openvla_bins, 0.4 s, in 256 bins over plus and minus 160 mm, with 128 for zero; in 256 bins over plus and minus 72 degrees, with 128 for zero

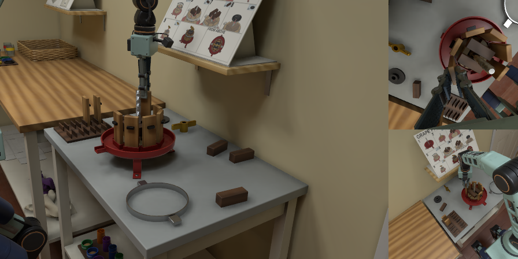R -159 -121 1209, -5 92 38, -18 36 -91, 11. Base. Camera 550, 5 -93 -37

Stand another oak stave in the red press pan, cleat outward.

129 138 131 127 128 128 0 128 128 128
